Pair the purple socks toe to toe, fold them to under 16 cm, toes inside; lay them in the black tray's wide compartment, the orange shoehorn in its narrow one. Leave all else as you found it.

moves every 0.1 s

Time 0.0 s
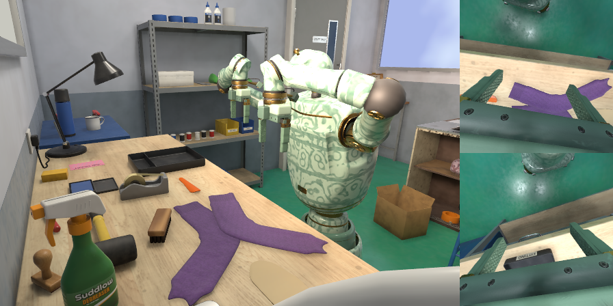C517 R509563564501600500542499409110e495529630 L532564470500600499542500409110e591523430

hold
B501500500
B503501501
R500500500 L500500500 B506503502
B509504503
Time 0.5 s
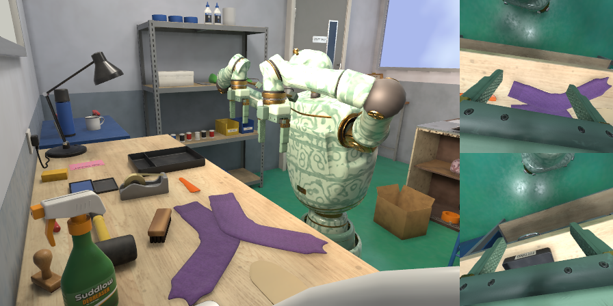C517 R508563562501600499542499409110e494529629 L531564468500600499542499409110e590523429

B511505503
B514506504
B516507505
B518508505
B520508506
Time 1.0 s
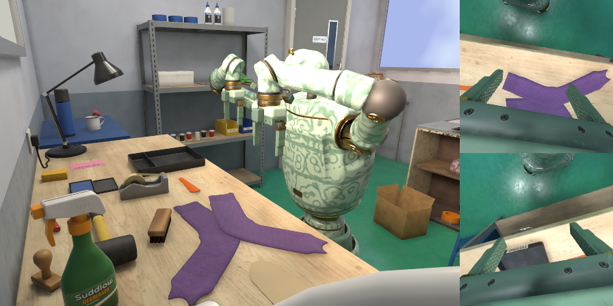C517 R501563553501600500544499410110e487530620 L526564460500600499544500410110e586523422

B521509506
B523510507
R501499500 L501499500 B524510507
B524510507
B523510507
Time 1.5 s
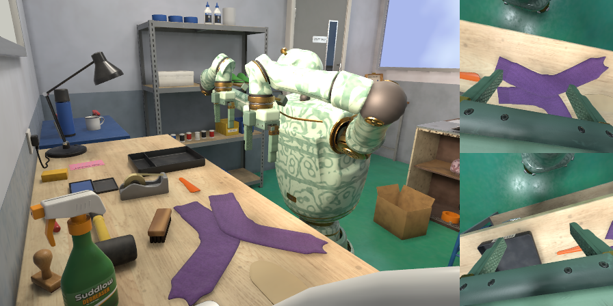C517 R492563540501600500546499411110e476529607 L520564447500600499546500411110e581523411

B523510507
B523510507
B522509506
B520508506
B518508505
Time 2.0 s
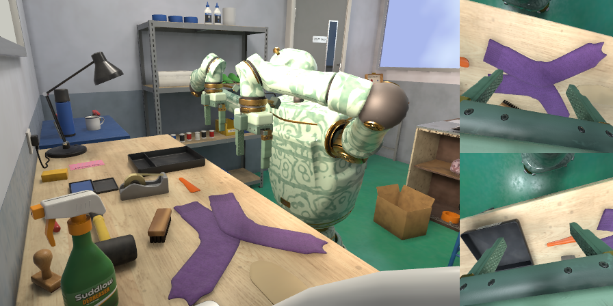C517 R484563527501600500548499412110e466529594 L514564436500600499548500412110e576523400

B516507505
B514506504
B512505504
B509504503
B507503502
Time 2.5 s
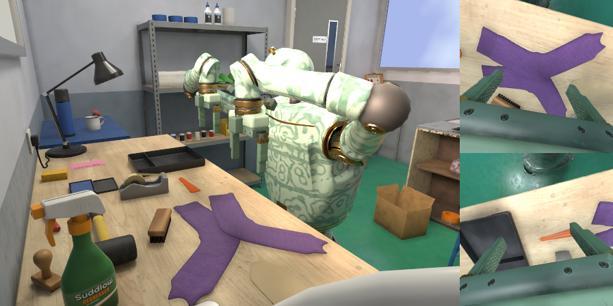C517 R480563520501600500550499413110e460529585 L511564429500600500549500413110e573523394

hold
hold
hold
hold
hold
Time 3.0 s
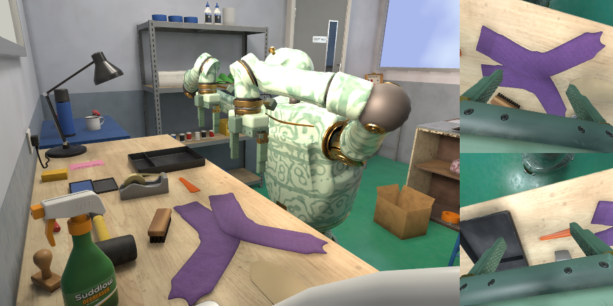C517 R480563519501600500550499413110e460529585 L511564428500600499550500413110e573523393

R505505489500508500460 L508505495500508500460
R510511477500517500460 L517510491500517500460
R513515467500524500460 L524514486500524500460
R515517463500528501460 L527516484500528500464
R516518461500530501500 L529517484500529500500
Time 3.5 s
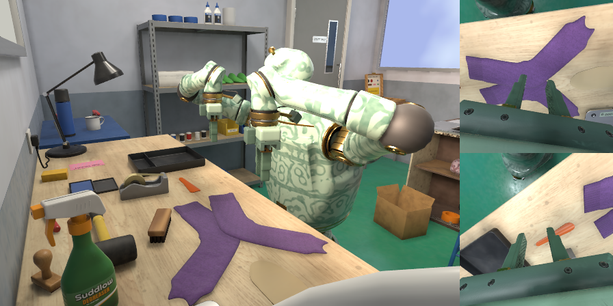C517 R486570504500600500512500401034e456532569 L522571422499600499512499401034e581531388

R516518460499530500500 L530518484500530500500
R516519460499530500500 L530518484500530500500
R516519460499530500500 L529517484500530500500
R517519460499531500500e505518454 L529517484500531499500
R516519460499531501500e508519455 L529518484500530499500
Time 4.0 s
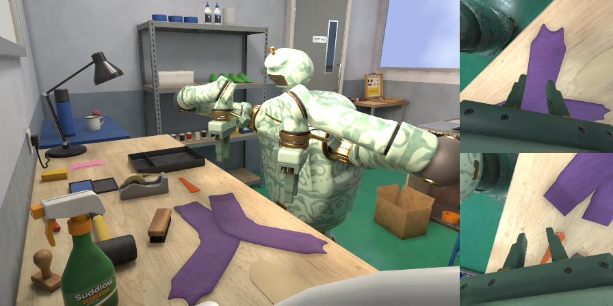C517 R494580482500600500455501411034e457539544 L538581413500600500455500411034e599546384

R515518462499529501500 L527517485500528500500
R514516465499526500500 L525515486500526500500
R512513472499521500500 L521512489500522499500
R508510479499516500500 L515509492500517500500
R504505489499509500500 L508504496499509500500
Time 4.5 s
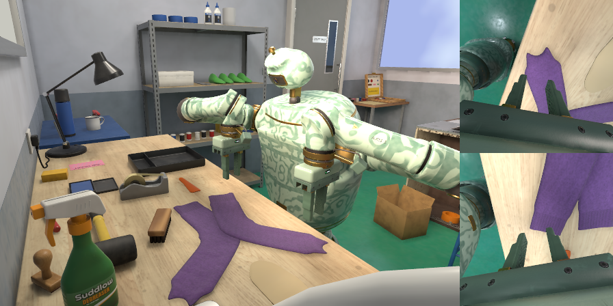C517 R500588466500600500424501435034e463546526 L549588406500600500424500436034e615555386

R501501496 L503501500
R500500500
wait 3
R501499501
hold
hold
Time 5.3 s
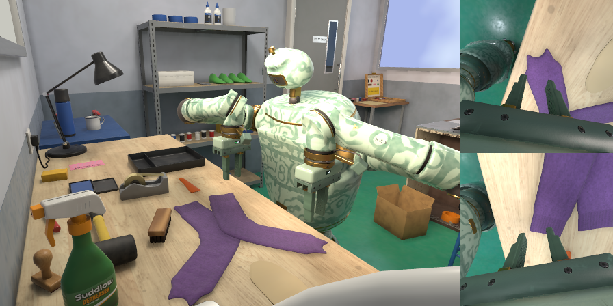C517 R501588466500600500423500436034e463546525 L549588407500600500423500436034e615555387

hold
R499510502 L500511500
R499522502 L501522501
R498528502 L501526501
R498528502 L501526501500499500500
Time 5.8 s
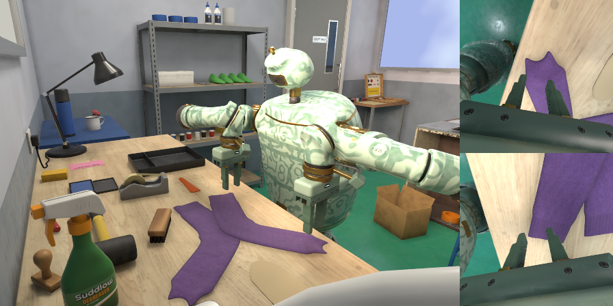C517 R500598467500600500423500436034e462551526 L549598407500600500423500436034e617557387

R499524502500499500500 L501524501
R499520501e498516501 L501520501
R500515501e499514500 L501515501
R500511501 L500510500500500501500
L500508500
